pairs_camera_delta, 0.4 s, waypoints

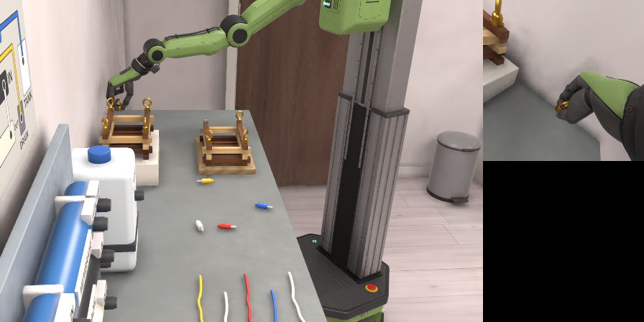R -412 -186 1924, -15 89 42, -96 -3 -27, 6, tips 15 35 124, 23 57 125, 7 54 126, -10 43 56. Base. Camera 784, 5 -90 -43

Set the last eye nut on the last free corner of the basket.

position x=+0 y=-11 z=-5 rotation rx=+0.0 ry=-0.1 rz=-0.1 grip=-6 thumb thumb_x=+1 thumb_y=+11 thumb_z=-3 index index_x=-1 index_y=-6 index_z=-2 middle middle_x=-1 middle_y=-6 middle_z=-3 ring ring_x=+0 ring_y=+0 ring_z=+0
